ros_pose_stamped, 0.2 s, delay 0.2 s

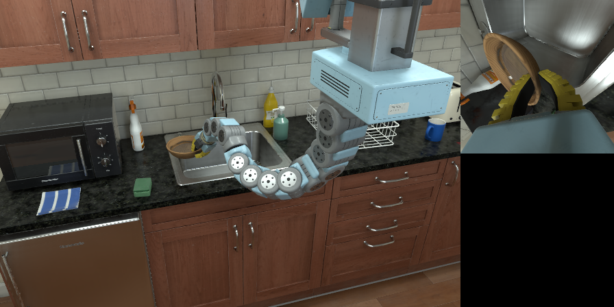R 702 351 83, 56 30 -77, -68 -36 -64, 5. Base. Camera -823 586 922, 85 -22 -48, -26 -97 -2
pose: {position: {x: 0.7022, y: 0.3507, z: 0.0828}, orientation: {x: -0.806, y: 0.486, z: -0.175, w: 0.289}}
gripper: {position: 0.0054}
base: {forward: 0.0000, left: 0.0000, turn_left: 0.000}

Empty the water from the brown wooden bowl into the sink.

pose: {position: {x: 0.6901, y: 0.2818, z: 0.0874}, orientation: {x: -0.750, y: 0.570, z: -0.165, w: 0.292}}
gripper: {position: 0.0003}
base: {forward: 0.0000, left: 0.0001, turn_left: 0.000}
